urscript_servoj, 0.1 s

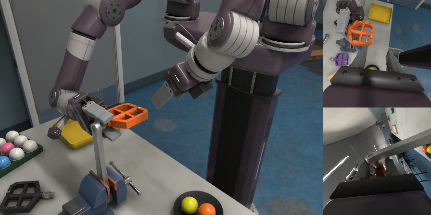R joints -1 81 17 54 -87 -94 -47, 531 39 254, 0 100 8, -25 8 -97, 42. L joints 10 24 24 106 56 50 34, 413 104 314, 0 -64 -77, -100 0 0, 55. Torso joints 847. Base. Camera 816 496 614, -60 -62 -51, -72 69 1
servoj([-0.0120, 1.4182, 0.2882, 0.9362, -1.5226, -1.6357, -0.8222]) # right
rq_move(141) # right
servoj([0.1659, 0.4200, 0.4253, 1.8486, 0.9789, 0.8696, 0.5936]) # left
rq_move(105) # left
set_torso([0.847])
set_base([0.000, 0.000, 0.0000])

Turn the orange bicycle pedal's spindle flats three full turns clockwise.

servoj([-0.0121, 1.2942, 0.3203, 1.0319, -1.5982, -1.4958, -0.8194]) # right
servoj([0.1664, 0.4187, 0.4259, 1.8501, 0.9795, 0.8693, 0.5921]) # left
set_base([0.000, 0.000, -0.0001])
